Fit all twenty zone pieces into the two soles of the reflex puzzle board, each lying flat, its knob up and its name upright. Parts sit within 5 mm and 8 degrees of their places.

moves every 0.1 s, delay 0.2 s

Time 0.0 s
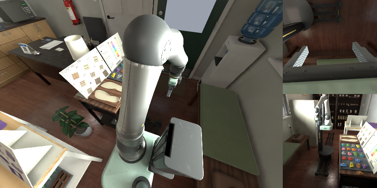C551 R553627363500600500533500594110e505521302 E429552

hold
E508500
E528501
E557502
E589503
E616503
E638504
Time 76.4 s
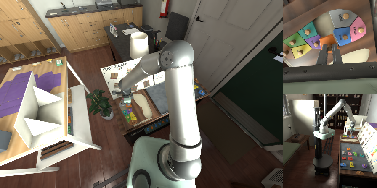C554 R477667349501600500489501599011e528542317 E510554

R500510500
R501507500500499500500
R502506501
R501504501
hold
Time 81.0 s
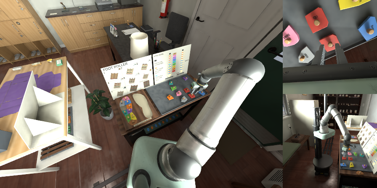C554 R620672378500600500600500502025e590554315 E510554

R500508500
R499506500500500500475
hold
hold
hold
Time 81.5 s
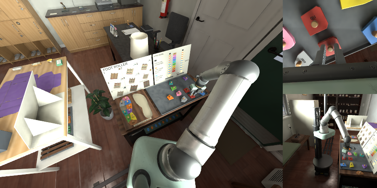C554 R619677378500600500600500502012e590558317 E510554

R500498500
R500492500
R499483500
R492471498
R481464496
R463472492
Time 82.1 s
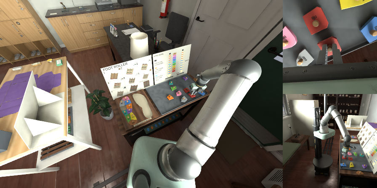C554 R619673378500600500600500502011e590556316 E510554

R447486488
R440495487
R439498487
R439500487e475485494
R439500487
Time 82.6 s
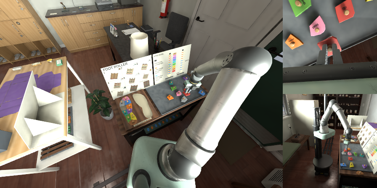C554 R597661373501600501600499502011e576541310 E510554

R439500487
R438500487
R439500486
R439500487500499501500
R438500487
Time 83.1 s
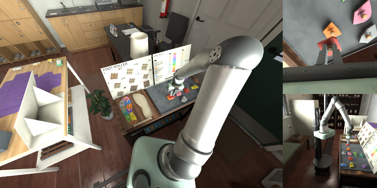C554 R563661366501600500600499502011e560534307 E510554

R439500487
R439500487
R439500486
R438500487
R439500487
